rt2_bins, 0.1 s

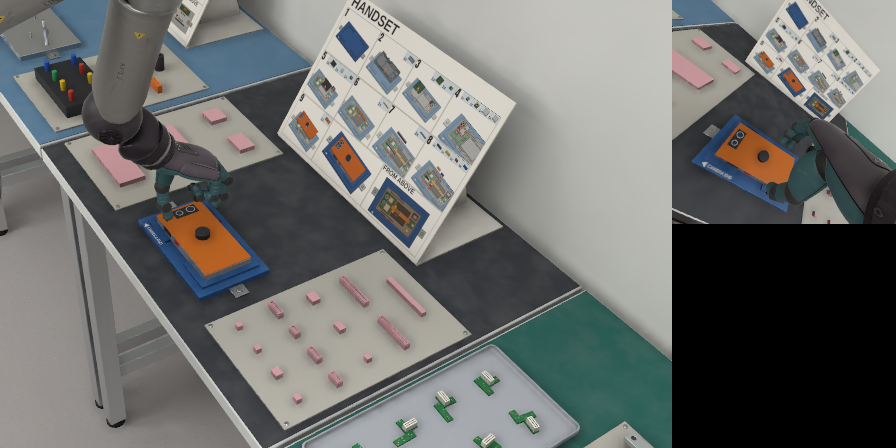R 428 0 106, 0 0 -100, 100 -2 0, 60, tips 15 10 124, 23 84 125, 6 85 125, -10 40 66, -22 39 60. Base. Camera -64 -952 979, 48 59 -64, 81 -58 7

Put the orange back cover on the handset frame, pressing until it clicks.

0 118 124 135 129 129 128 96 128 128 128 128 128 128 128 128 128 128 128 128 128 128 128 128 128 128
